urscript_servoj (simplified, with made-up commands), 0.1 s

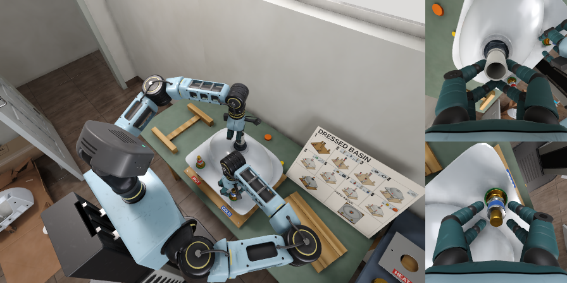R joints 79 40 -84 126 -97 94 115, 350 -93 156, 0 0 -100, -86 50 0, 38, tips 19 -27 131, 19 27 131, -19 27 131, -19 -27 131. L joints 110 15 -95 80 -72 94 -86, 485 19 299, 0 0 -100, -86 -50 0, 24, tips 19 20 130, 19 -20 131, -19 -5 125, -19 5 125. Torso joints 672. Base. Camera 86 -344 1013, 35 47 -81, 73 -68 -7
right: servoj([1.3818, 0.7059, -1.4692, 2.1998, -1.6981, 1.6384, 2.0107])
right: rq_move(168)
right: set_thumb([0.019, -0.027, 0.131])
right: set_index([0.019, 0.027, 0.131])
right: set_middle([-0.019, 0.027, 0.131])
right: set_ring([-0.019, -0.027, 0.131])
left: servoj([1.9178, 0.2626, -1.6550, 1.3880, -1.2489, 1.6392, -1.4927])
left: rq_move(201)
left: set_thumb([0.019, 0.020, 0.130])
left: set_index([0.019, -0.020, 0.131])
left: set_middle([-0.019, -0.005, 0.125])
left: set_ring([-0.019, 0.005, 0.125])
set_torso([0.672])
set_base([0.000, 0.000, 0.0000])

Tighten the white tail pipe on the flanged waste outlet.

left: servoj([1.8994, 0.2613, -1.6341, 1.3685, -1.2698, 1.6560, -1.7403])
left: rq_move(234)
left: set_thumb([0.019, -0.009, 0.116])
left: set_index([0.019, 0.022, 0.105])
left: set_middle([-0.019, 0.019, 0.109])
left: set_ring([-0.019, -0.018, 0.109])
set_base([0.000, 0.000, -0.0001])
